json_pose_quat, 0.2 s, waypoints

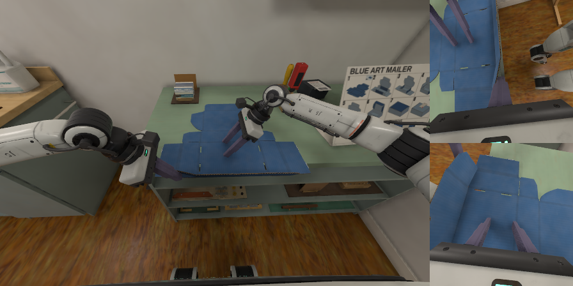R 530 -61 19, 0 51 -86, 100 0 0, 62. L 385 111 48, 13 -41 -90, -99 -5 -12, 0. Base. Head -2 47. Camera 148 -2 454, 68 -2 -73, -3 -100 0
{"right": {"position": [0.530, -0.061, 0.019], "rotation": [0.185, -0.681, -0.683, -0.188], "gripper": 0.062}, "left": {"position": [0.385, 0.111, 0.048], "rotation": [0.103, 0.698, -0.680, 0.197], "gripper": 0.000}, "base": [0.000, 0.000, 0.000], "head": [-0.029, 0.820]}

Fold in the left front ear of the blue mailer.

{"right": {"position": [0.528, -0.061, 0.009], "rotation": [0.185, -0.682, -0.684, -0.183]}, "left": {"position": [0.416, 0.097, 0.061], "rotation": [0.132, 0.694, -0.684, 0.179]}, "head": [-0.028, 0.821]}
